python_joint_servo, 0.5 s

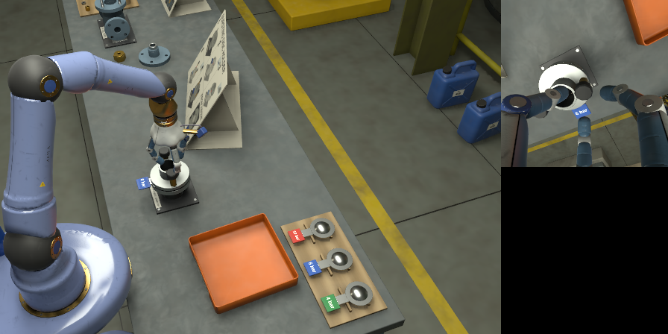R joints -60 24 -27 107 14 52 171, 402 266 190, 0 0 -100, -82 -57 1, 46, tips 0 -31 147, 27 15 147, -27 15 147. Torso joints 561. Base. Camera 284 -742 1222, 22 65 -73, 95 -32 0
arm.servo_j([-1.049, 0.427, -0.479, 1.872, 0.242, 0.907, 2.992])
arm.gripper.move(0.046)
arm.move_thumb(0.000, -0.031, 0.147)
arm.move_index(0.027, 0.015, 0.147)
arm.move_middle(-0.027, 0.015, 0.147)
torso.move(0.561)
base.move(0.000, 0.000, 0.000)

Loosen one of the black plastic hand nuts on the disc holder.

arm.servo_j([-1.161, 0.522, -0.607, 1.914, 0.393, 0.832, 2.882])
